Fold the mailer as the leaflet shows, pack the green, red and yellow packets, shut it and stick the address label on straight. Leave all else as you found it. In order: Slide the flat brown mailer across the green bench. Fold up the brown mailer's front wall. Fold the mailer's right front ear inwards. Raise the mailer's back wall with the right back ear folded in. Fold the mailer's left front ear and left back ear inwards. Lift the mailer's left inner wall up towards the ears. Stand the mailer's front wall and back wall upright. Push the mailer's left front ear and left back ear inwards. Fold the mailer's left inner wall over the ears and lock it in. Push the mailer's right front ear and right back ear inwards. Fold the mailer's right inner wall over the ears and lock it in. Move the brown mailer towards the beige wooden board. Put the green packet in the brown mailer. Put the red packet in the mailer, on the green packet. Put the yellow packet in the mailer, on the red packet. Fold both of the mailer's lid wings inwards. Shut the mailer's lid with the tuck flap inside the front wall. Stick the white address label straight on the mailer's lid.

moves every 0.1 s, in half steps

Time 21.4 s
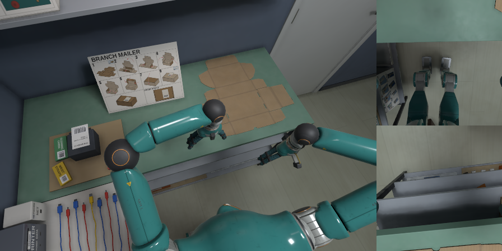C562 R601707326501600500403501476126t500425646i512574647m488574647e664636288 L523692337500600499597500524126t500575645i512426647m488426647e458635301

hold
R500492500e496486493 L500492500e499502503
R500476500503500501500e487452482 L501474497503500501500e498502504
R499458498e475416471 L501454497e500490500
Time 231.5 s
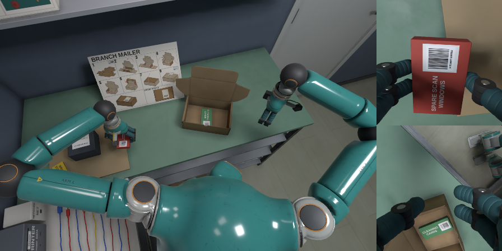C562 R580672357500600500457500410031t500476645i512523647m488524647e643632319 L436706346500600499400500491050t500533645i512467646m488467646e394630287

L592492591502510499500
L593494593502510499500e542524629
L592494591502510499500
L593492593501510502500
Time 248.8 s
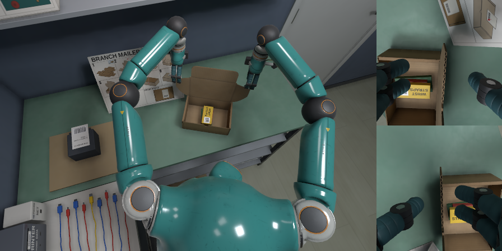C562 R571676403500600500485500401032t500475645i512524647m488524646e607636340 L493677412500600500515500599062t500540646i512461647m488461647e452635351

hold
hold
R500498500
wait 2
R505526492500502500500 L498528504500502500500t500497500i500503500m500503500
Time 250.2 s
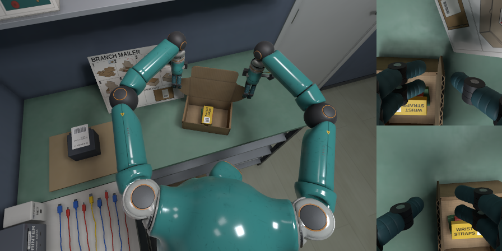C562 R572691402500600500484500401032t500475645i512524647m488524646e613644340 L492693413500600500516500599025t500521644i512479646m488478646e450643352

Li500497501
Rt500504500i500495500m500497500 Lt500497501i500503501m500503501
Rt500505500m500496500 Lt500497500i500505500
Ri500495500m500496500 Lt500496500m500505500
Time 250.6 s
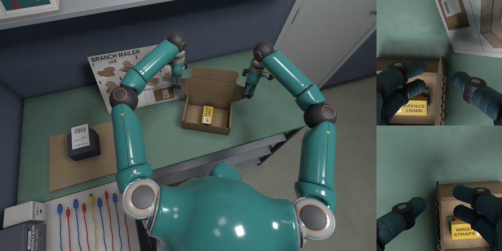C562 R572691402500600500484500401027t500478645i512521647m488522646e613644340 L492693413500600500516500599026t500522645i512479647m488479647e450643352

Rt500505500i500495500m500496500 Lt500496501i500506500m500506500
Rt500505500i500495500m500496500 Li500505500m500506500
Ri500495500m500496500 Lt500495500i500505500m500505500
Rt500504500i500495500m500496500 Lt500494500i500506500m500506500
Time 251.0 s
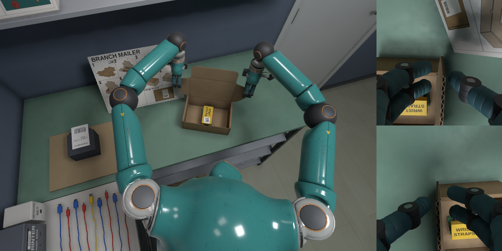C562 R572691402500600500484500401016t500483645i512516647m488518646e613644340 L492693413500600500516500599016t500518646i512485647m488485647e450643352

Rt500504500i500495500m500496500 Lt500494500i500505500m500506500
Rt500504500i500494500m500496500 Lt500494500i500505500m500506500
Rt500504500i500494500m500496500 Lt500494500i500506500m500506500
Rt500504500i500494499m500496500 Lt500494500i500506500m500506500
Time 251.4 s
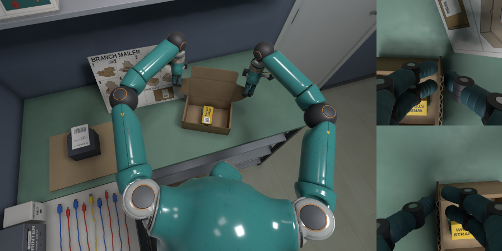C562 R572691402500600500484500401006t500488645i512509647m488513646e613644340 L492693413500600500516500599002t500511646i512491647m488492647e450643352

Rt500504500i500495499m500496500 Lt500498499i500501499m500501499
Rt500502500i500499500m500496500 Lt500495497i500503498m500504498
Rt500499500m500496500 Lt500491495i500506496m500507496
Rm500495500 Lt500489494i500508496m500509496
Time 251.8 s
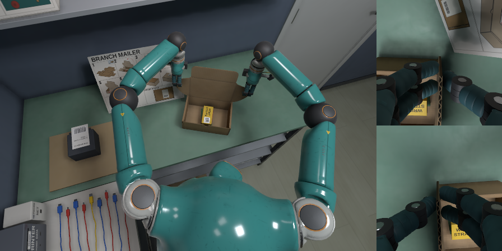C562 R572691402500600500484500401002t500490646i512508647m488508646e613644340 L492693413500600500516500599000t500509645i512492646m488493647e450643352

Rt500501499i500498499m500501500 Lt500490495
Rt500506498i500495498m500498499
Rt500510496i500493497m500496497
Rt500512495i500491496m500493496
R499500498500502500500m500493497 L500498500500498500500
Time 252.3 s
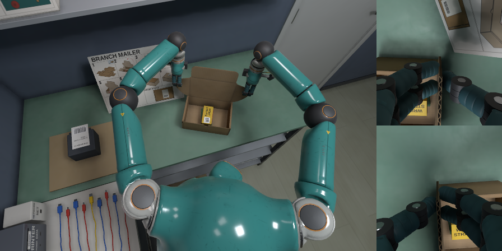C562 R572691402500600500484500401000t500491645i512507647m488507646e613644340 L492693413500600500516500599000t500509645i512493646m488493646e450643352

R498500497500508500500t500510496 L500498496500492500500
R497500488500528500500 L499500487500472500500
R493500476500550500500 L500500477500450500500
R486500469500570500500e519492493 L504500467500430500500
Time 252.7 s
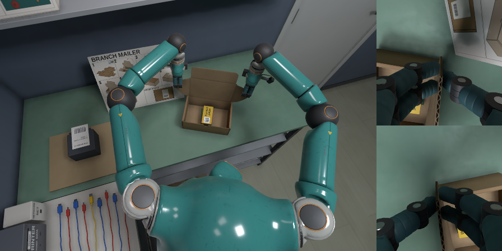C562 R572691399500600500464500407000t500491645i512506646m488508646e615644339 L492693410500600501496499600000t500509645i512494646m488493647e447643351

R479500468500582500500 L510500462499418498500
R470500469502590499500 L517500459501410497500i500505499m500510496e479490492
R464502471502592499500 L525502459501408497500e484488493
R460502473504592500500 L531502463502408496500
